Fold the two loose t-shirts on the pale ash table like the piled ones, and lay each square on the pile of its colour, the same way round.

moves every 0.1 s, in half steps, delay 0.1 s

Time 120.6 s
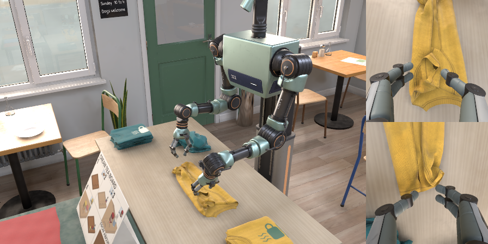C525 R488730642492598484411486457033t500474646i512525647m488525647e560677694 L515732569481587545591498541055t500537645i512465647m488464647e593677585

L501484497
hold
hold
hold
L499504503503502501500
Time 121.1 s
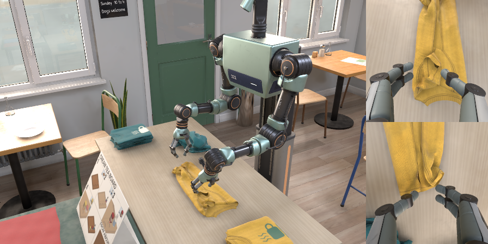C525 R488730642492598484411485457033t500474646i512525647m488525647e560677694 L515730568480588543591500542055t500537645i512465647m488464647e594677586

L498512505507504501500
L497518508512504498500
L496520509514506497500
L494522510515506499500
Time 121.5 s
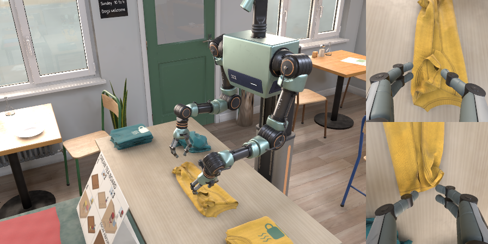C525 R488730642492598484411485457033t500474646i512525647m488525647e560677694 L514733570483585550592496539055t500537645i512465647m488464647e591676582

L495524512515506499500
L496524514516506496500
L496524514516508496500
L495522512515506499500
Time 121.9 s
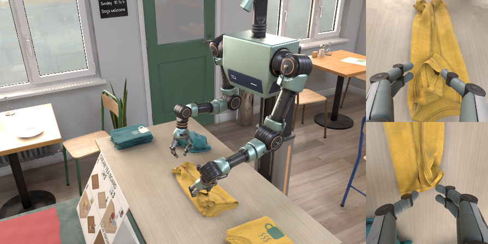C525 R488730642492598484411485457033t500474646i512525647m488525647e560677694 L513739573487579560594489534055t500537645i512465647m488464647e586674578

L494520510515506499500
L496518509512504498500
L500514509510504497500
L509508513
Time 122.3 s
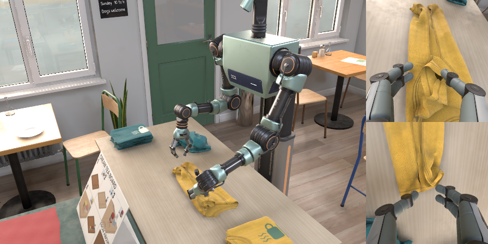C525 R488730641492598484411485457033t500474646i512525647m488525647e560677694 L512743575491573568594485529055t500537645i512465647m488464647e581672573

L516500514
L524498519
L523498517
L521498518
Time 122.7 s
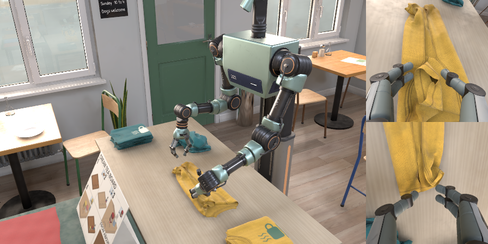C525 R488730642492598484411485457033t500474646i512525647m488525647e560677694 L515743578491573568594484529055t500537645i512465647m488464647e585674576

L521498518
L521498518
L519498519
L520498521
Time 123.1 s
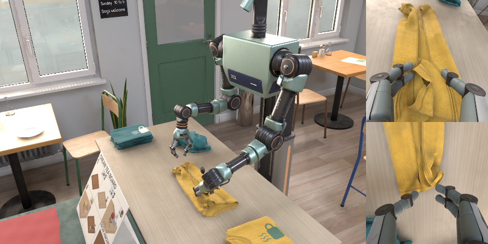C525 R488730642492598484411486457033t500474646i512525647m488525647e560677694 L519743581491573568594484529055t500537645i512465647m488464647e590676580

L520498521
L519500519
L517500520
L517498520
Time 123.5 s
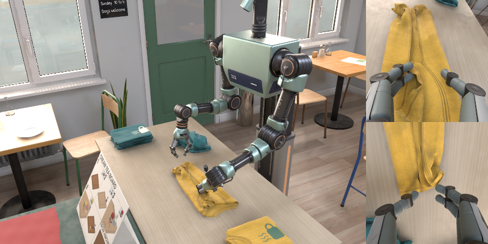C525 R488730642492598484411485457033t500474646i512525647m488525647e560677694 L523743586491573568594484529055t500537645i512465647m488464647e594677585

L519500519
L520500521
L520500521
L518500522
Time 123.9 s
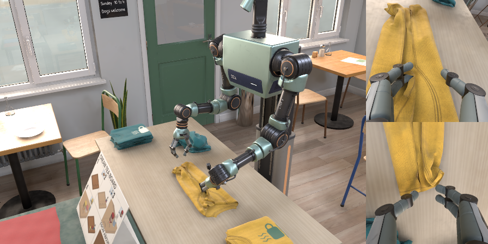C525 R488730642492598484411485457033t500474646i512525647m488525647e560677694 L527743590491573568594484529055t500537645i512465647m488464647e597677589

L517498518
L515484510
L513470502
L509458495
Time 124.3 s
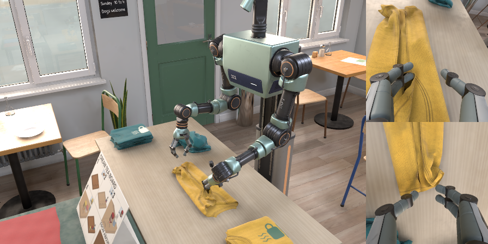C525 R488730642492598484411485457033t500474646i512525647m488525647e560677694 L530740592491573568594485529055t500537645i512465647m488464647e601678592

L507454492
L502456483496500500500
L497462477491498500500
L488470465487496500500
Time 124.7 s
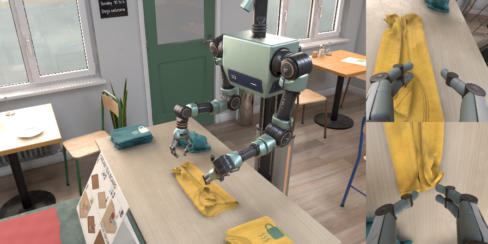C525 R488730642492598484411485457033t500474646i512525647m488525647e560677694 L530732589491575565594486530055t500537645i512465647m488464647e602678593

L481476456486496499500
L476486447486496499500
L473492444487496500500
L473498444487496500500
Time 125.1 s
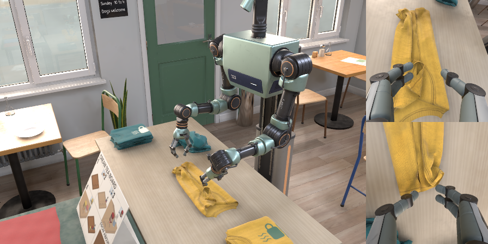C525 R488730641492598484411486457033t500474646i512525647m488525647e560677694 L525729578489581557593488534055t500537645i512465647m488464647e598678588

L473500444487496500500
L475502452488498499500
L479502459491498500500
L490500476
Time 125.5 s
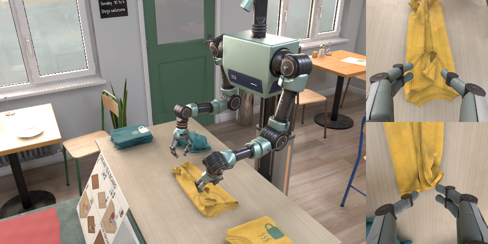C525 R488730642492598484411485457033t500474646i512525647m488525647e560677694 L519730567488586550593491537055t500537645i512465647m488464647e593676581

hold
hold
hold
hold
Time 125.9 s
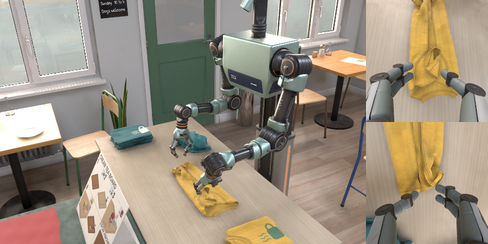C525 R488730642492598484411485457033t500474646i512525647m488525647e560677694 L519730566488586550592491537055t500537645i512465647m488464647e593676580

hold
L501500502
hold
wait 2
L503504505502500499500
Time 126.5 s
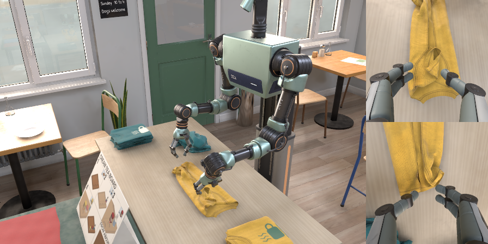C525 R488730642492598484411485457033t500474646i512525647m488525647e560677694 L519730566488586550592491537055t500537645i512465647m488464647e593676580

L503512510504502498500
L502518512506502499500
L502520512507502501500
L502524512509504500500
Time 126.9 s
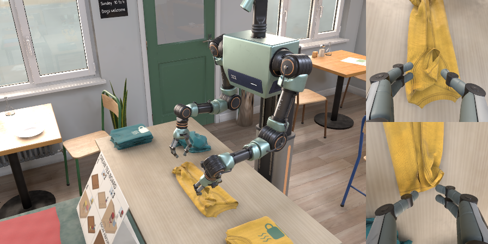C525 R488730642492598484411485457033t500474646i512525647m488525647e560677694 L519733569489584553593489536055t500537645i512465647m488464647e592676580

L503526514509504500500
L501526515508502498500
L503526514508502498500
L501524515509504500500
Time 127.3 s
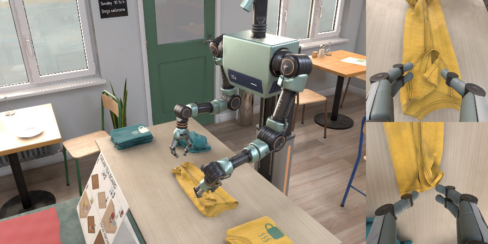C525 R488730641492598484411485457033t500474646i512525647m488525647e560677694 L519739572492580559593486533055t500537645i512465647m488464647e590676578

L502522512507504501500
L502518512507502501500
L504516512506502499500
L512510510
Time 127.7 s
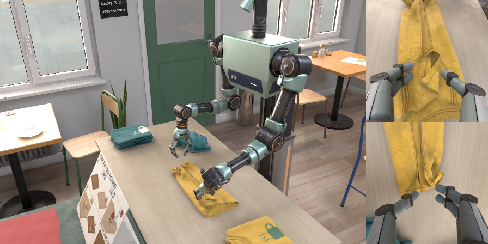C525 R488730641492598484411485457033t500474646i512525647m488525647e560677694 L519743574493577563594484530055t500537645i512465647m488464647e588675577

L518502509
L525498509
L525498509
L523500510
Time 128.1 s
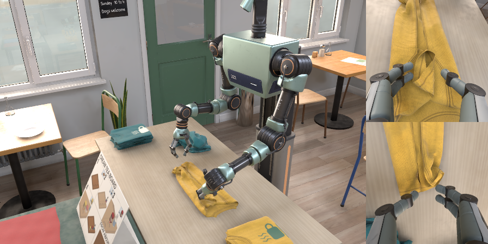C525 R488730642492598484411485457033t500474646i512525647m488525647e560677694 L523744576493577564594484529055t500537645i512465647m488464647e592676579

L523500510
L524498508
L524498508
L525498509
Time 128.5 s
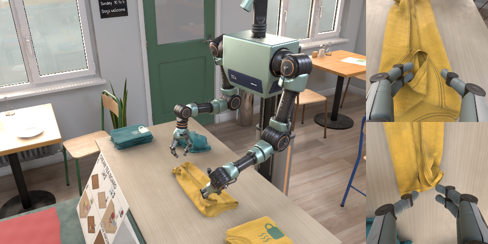C525 R488730642492598484411486457033t500474646i512525647m488525647e560677694 L528744578493577563594484530055t500537645i512465647m488464647e597677581

L525498509
L524500508
L524500508
L524498508
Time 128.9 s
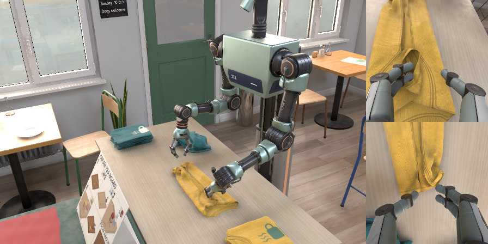C525 R488730642492598484411485457033t500474646i512525647m488525647e560677694 L533744579493577564594484530055t500537645i512465647m488464647e601678583

L524498508
L523498508
L523500510
L523500510
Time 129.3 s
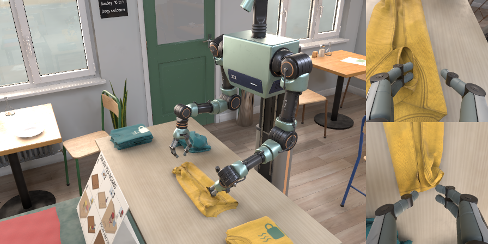C525 R488730642492598484411485457033t500474646i512525647m488525647e560677694 L538744581493577564594484530055t500537645i512465647m488464647e606678585

L525500509
L524498508
L525500509
L523500510
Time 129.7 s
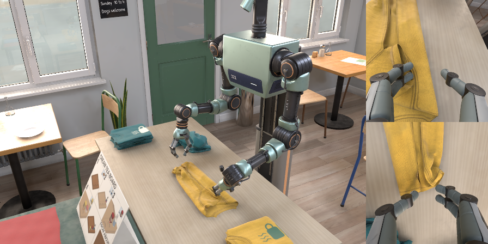C525 R488730642492598484411485457033t500474646i512525647m488525647e560677694 L542744583493577564594484529055t500537645i512465647m488464647e611679587

L523498508
L514484501
L505472497
L498462492
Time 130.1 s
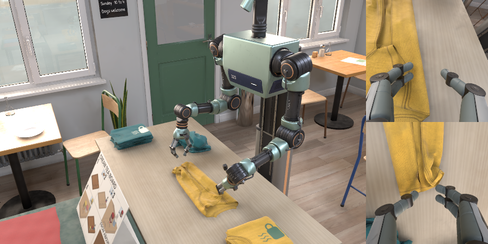C525 R488730642492598484411485457033t500474646i512525647m488525647e560677694 L545741583493577563594484530055t500537645i512465647m488464647e614679588

L497458490498500501500
L493456483492498502500
L491458478486494503500
L485462472481494503500
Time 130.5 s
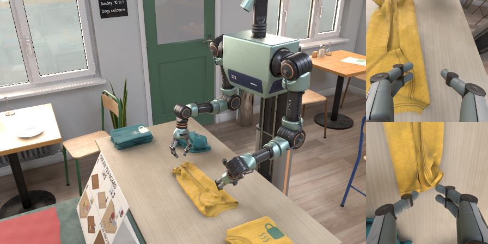C525 R488730641492598484411486457033t500474646i512525647m488525647e560677694 L543733579491580559594487532055t500537645i512465647m488464647e615678588

L478466467479494502500
L473472462479494502500
L471478459479492502500
L470482457481494503500
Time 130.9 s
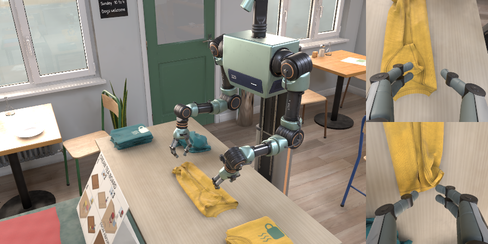C525 R488730642492598484411485457033t500474646i512525647m488525647e560677694 L538728571487588546592493538055t500537645i512465647m488464647e612679588

L471486459483494502500
L476488463484494504500
L482490474488496502500
L490492485492498502500
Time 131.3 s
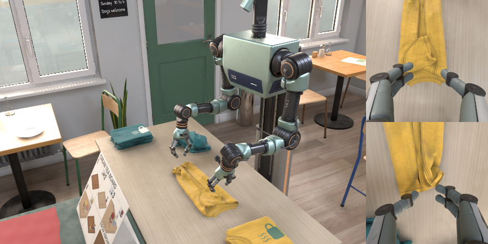C525 R488730641492598484411485457033t500474646i512525647m488525647e560677694 L533725563484592536591500542055t500537645i512465647m488464647e608679586

hold
hold
L500494496494498501500
L499488489488498502500
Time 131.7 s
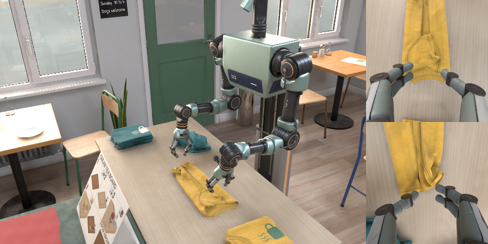C525 R488730641492598484411485457033t500474646i512525647m488525647e560677694 L532725562483593533591501543055t500537645i512465647m488464647e608679587

L499482485482498505500
L499480485480496504500
L500478482478496505500
L498478483478496505500
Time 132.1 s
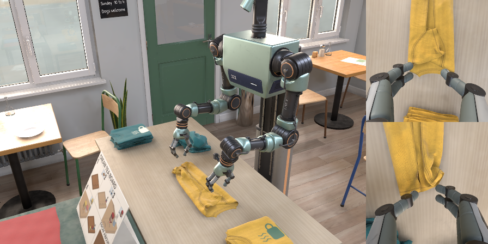C525 R488730642492598484411485457033t500474646i512525647m488525647e560677694 L531721558480596519589510544055t500537645i512465647m488464647e608678591

L498482483480496504500
L498484488484496504500
L501492493
L501496497496500500500
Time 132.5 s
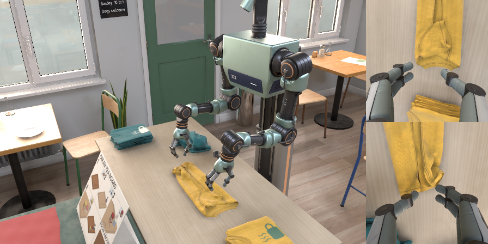C525 R488730642492598484411486457033t500474646i512525647m488525647e560677694 L530718555477597508588517544055t500537645i512465647m488464647e607678596

hold
hold
hold
R501498502
R499498503 B499501501
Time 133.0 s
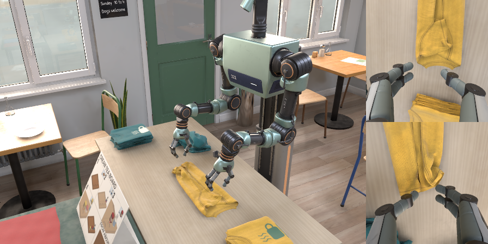C525 R488730642492598484411485457033t500474646i512525647m488525647e560677694 L530718555477597508588517544055t500537645i512465647m488464647e607678596

R497498504 B499502501
R497498506500502500500 B498503502
R495498507 B498504502
R493498508 L503498501 B498504503
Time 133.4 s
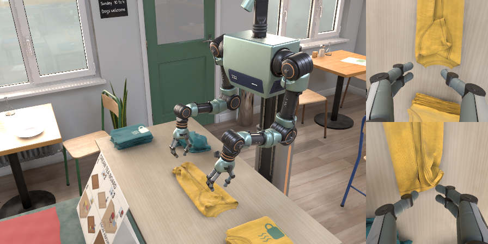C525 R488730642492598484411486457033t500474646i512525647m488525647e559677695 L532718554477597507588517544055t500537645i512465647m488464647e608678596

R492498511 B497505503
R489498513500502500500 B497506504
R487498514 B496507504
R487498514500502500500 B496507504
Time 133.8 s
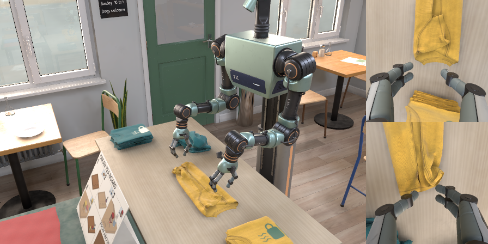C525 R488730642492598484411486457033t500474646i512525647m488525647e557677697 L535718552477597507587517545055t500537645i512465647m488464647e611678595

R486500516 B495508505
R485498519501502502500 B495508506
R484498517 B495509506
R481498519500504500500 B494510506
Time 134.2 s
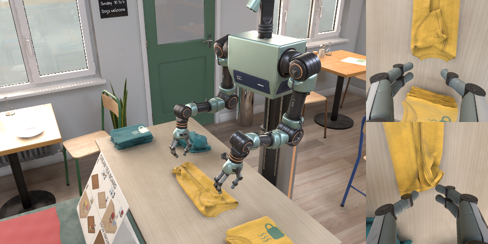C525 R488730642491598485411485457033t500474646i512525647m488525647e556676699 L540718550477597507587517547055t500537645i512465647m488464647e615678593

R480500522 B494511506
R480498522500504500500 B493511507
R478496523 B493511507
R475498525500502500500 B493512508
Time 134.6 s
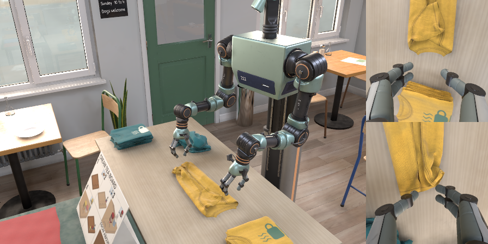C525 R488730642492598485411486457033t500474646i512525647m488525647e553675703 L547718547477597506586517548055t500537645i512465647m488464647e621678591

R476498526500504500500 B493512508
R475498525 B493513508
R475498525500504500500 B492513508
R472498528 B492514509
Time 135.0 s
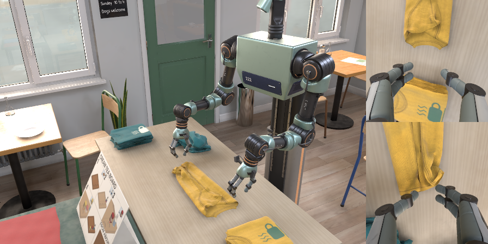C525 R488730642492598485411486457033t500474646i512525647m488525647e551672705 L555718543477597506585517550055t500537645i512465647m488464647e628678589

R475498529500504500500 B491514509
R473498530 B491515509
R473498530501504502500 B491515509
R470498529501504502500 B492515509
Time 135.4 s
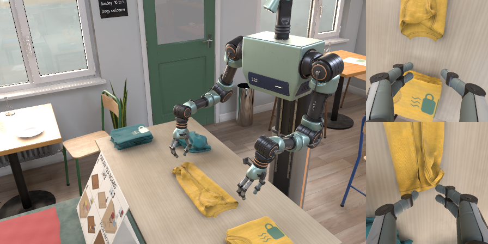C525 R488730642492599485411486457033t500474646i512525647m488525647e549668707 L564718539477597505583517553055t500537645i512465647m488464647e636678587

R468498530500504500500 B491515510
R468498530500504500500 B491515510
R471498531500504500500 B491515510
R472498533498504501500 B491516510
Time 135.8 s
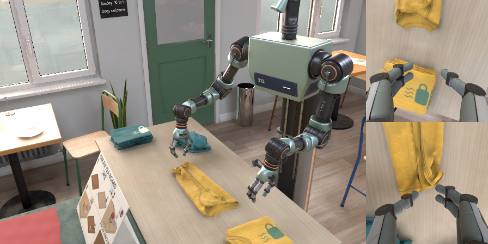C525 R488730642492599485411486457033t500474646i512525647m488525647e548663707 L573718535477597505582517555055t500537645i512465647m488464647e644678585

R471498531498504501500 B491516510
R469498532500504500500 B491516510
R469496532501504502500 B491516510
R469496532501504502500 B490515510
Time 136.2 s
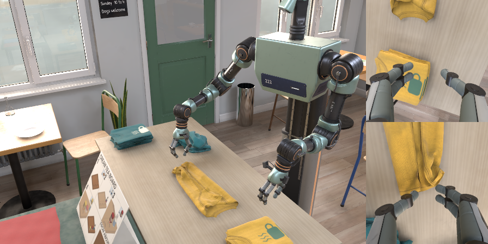C525 R488730642492598485411486457033t500474646i512525647m488525647e548657707 L583718531476597504580517557055t500537645i512465647m488464647e653678583

R469498532500504500500 B490516510
R471498531500504500500 B491515510
R471498531500504500500 B491515509
R472498528500504500500 B491515509
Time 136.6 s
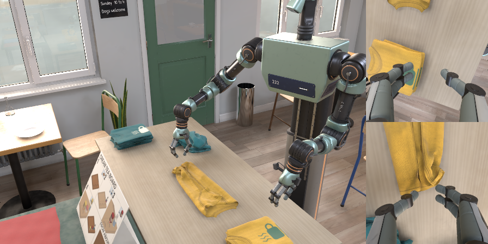C525 R488730642492598485411486457033t500474646i512525647m488525647e548653705 L594718528476597503578517560055t500537645i512465647m488464647e661678582

R470498529500504500500 B491515509
R474496527501504502500 B492514509
R472496528501504502500 B492514509
R474498527 B492514509
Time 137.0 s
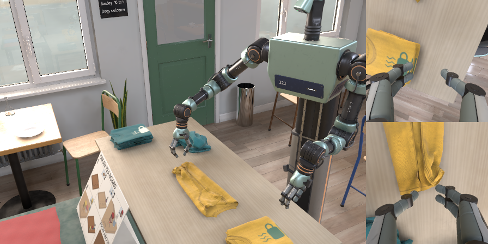C525 R488730642492599485411486458033t500474646i512525647m488525647e550649702 L603718525476597503577517562055t500537645i512465647m488464647e669678581

R474498527500504500500 B492514509
R475496525 B492513508
R477496526500504500500 B493513508
R479498525 B493512508
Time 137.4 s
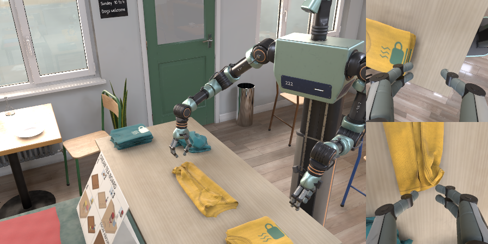C525 R488730642492599485411486457033t500474646i512525647m488525647e551648699 L611718522476597502576517563055t500537645i512465647m488464647e675678580

R478498523501502502500 B493511507
R479498520501502502500 B493510506
R480498522500504500500 B494510506
R483498520 B495510507
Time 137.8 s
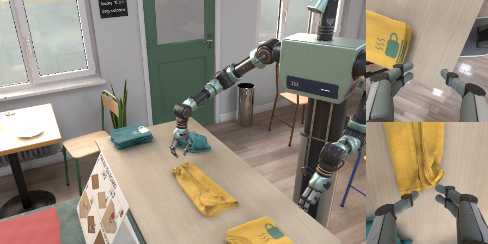C525 R488730643492599485411486457033t500474646i512525647m488525647e554646695 L619718520476597502574517565055t500537645i512465647m488464647e682678579

R484496517 B495510506
R486496516501502502500 B495509505
R486496516 B495508505
R486498516500502500500 B495507505
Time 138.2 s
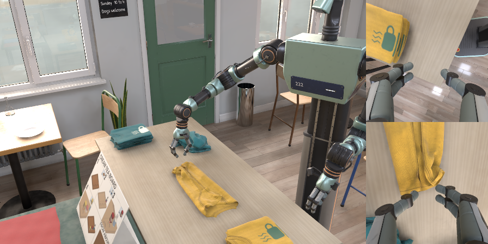C525 R488730642492599485411486457033t500474646i512525647m488525647e556644692 L625718518476597501573517566055t500537645i512465647m488464647e687678578

R489498513 B496506504
R490498512500502500500 B497506503
R491498509 B497505503
R493496508 B497504503
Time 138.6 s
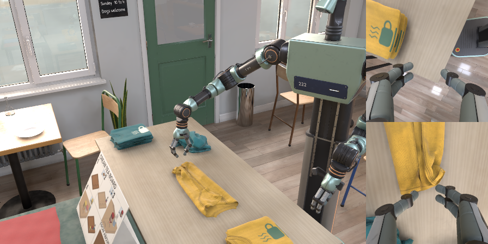C525 R488730643492599485411486457033t500474646i512525647m488525647e557644690 L628718518476597501572517567055t500537645i512465647m488464647e691678578

R497496506 B498503503
R497498506498502501500 B499503502
B499502501
R501498502
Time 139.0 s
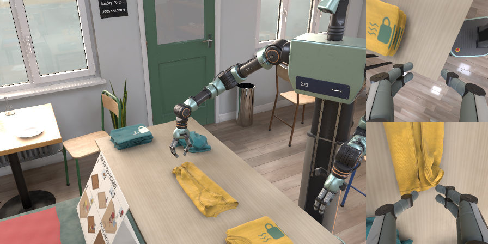C525 R488730642492598484411486458033t500474646i512525647m488525647e558644689 L630718517476597501572517567055t500537645i512465647m488464647e692678578

hold
hold
hold
R507502492502500499500t500499500i500501500m500501500
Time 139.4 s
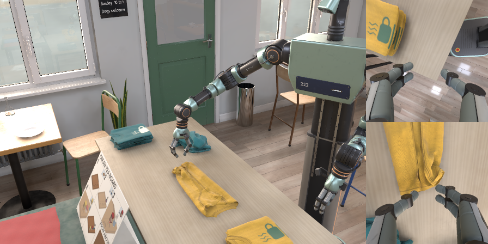C525 R488730642492598484411486458033t500474646i512525647m488525647e558644689 L630718517476597501572517567055t500537645i512465647m488464647e692678578

R510506481
R516510474504498498500
R516510471506498499500
R518514466506498499500
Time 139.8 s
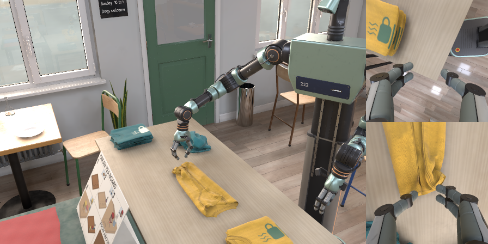C525 R490732638493599487411488457035t500473646i512526647m488526647e559649685 L631718517476597501572517567055t500537645i512465647m488464647e692678578

R519514463505500497500
R521516462507498496500
R521516462507498496500
R520518460506498499500
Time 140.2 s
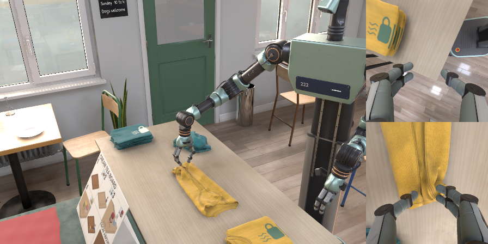C525 R494736630496600492411492455035t500473646i512526647m488526647e561655677 L630718517476597501572517567055t500537645i512465647m488464647e692678578

R521518459506498499500
R521516462507498496500
R519516463507500496500
R518514466505500497500
